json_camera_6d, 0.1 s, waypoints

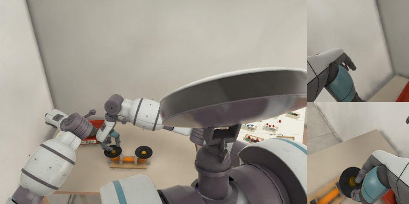R -213 236 1174, 28 70 65, -85 50 -16, 11, tips 21 34 153, 24 76 153, 9 54 92. L -441 116 1033, -31 46 83, 83 56 0, 72, tips 21 5 153, 21 -121 154, 9 -55 93. Base. Camera 980, 4 -82 -57
{"right": {"position": [-0.213, 0.236, 1.174], "rotation": [0.439, 0.512, -0.739, -0.853, 0.495, -0.164], "gripper": 0.011, "thumb": [0.021, 0.034, 0.153], "index": [0.024, 0.076, 0.153], "middle": [0.009, 0.054, 0.092]}, "left": {"position": [-0.441, 0.116, 1.033], "rotation": [0.469, -0.683, 0.560, 0.826, 0.564, -0.004], "gripper": 0.072, "thumb": [0.021, 0.005, 0.153], "index": [0.021, -0.121, 0.154], "middle": [0.009, -0.055, 0.093]}, "base": [0.000, 0.000, 0.000]}

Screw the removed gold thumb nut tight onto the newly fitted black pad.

{"right": {"position": [-0.198, 0.232, 1.191], "rotation": [0.436, 0.516, -0.737, -0.855, 0.494, -0.160], "gripper": 0.018, "thumb": [0.021, 0.033, 0.153], "index": [0.021, 0.092, 0.155], "middle": [0.008, 0.054, 0.092]}, "left": {"position": [-0.442, 0.115, 1.035], "rotation": [0.467, -0.688, 0.555, 0.831, 0.556, -0.010], "gripper": 0.073, "thumb": [0.021, 0.006, 0.153], "index": [0.021, -0.121, 0.154], "middle": [0.009, -0.055, 0.093]}, "base": [0.000, 0.000, 0.000]}
